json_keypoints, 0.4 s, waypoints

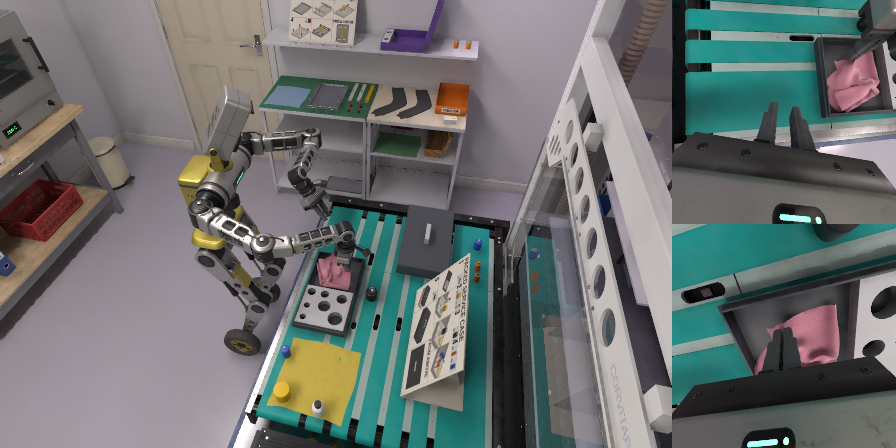R 596 -205 48, 2 0 -100, -4 -100 0, 2. L 469 -14 126, 56 -17 -81, -30 -95 0, 18. Base. Camera 826 -1231 1370, -18 68 -71, 98 21 -4
{"right": {"points": [593.3, -205.3, 167.7, 596.6, -194.6, 47.7, 595.7, -216.4, 47.7]}, "left": {"points": [402.1, 7.1, 222.6, 463.7, -31.9, 125.5, 475.1, 4.2, 125.6]}, "base": [0.0, 0.0, 0.000]}

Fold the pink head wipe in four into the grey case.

{"right": {"points": [582.9, -238.6, 203.2, 591.1, -229.0, 83.5, 590.3, -249.0, 83.5]}, "left": {"points": [402.2, 7.2, 222.5, 463.9, -31.8, 125.4, 475.3, 4.3, 125.5]}, "base": [0.1, 0.0, 0.000]}
